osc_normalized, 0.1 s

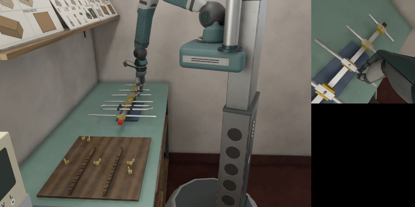R 491 -64 93, -22 56 -80, 30 -74 -60, 0, tips 15 37 124, 17 57 126, 7 45 63. Base. Camera -258 1147 623, 43 -82 -39, -89 -46 -3

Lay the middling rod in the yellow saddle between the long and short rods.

[-0.001, 0.008, -0.008, 0.000, 0.000, 0.000, 1.00, 0.006, 0.003, 0.003, 0.000, 0.000, 0.000, 0.000, 0.000, 0.000, 0.000, 0.000, 0.000]
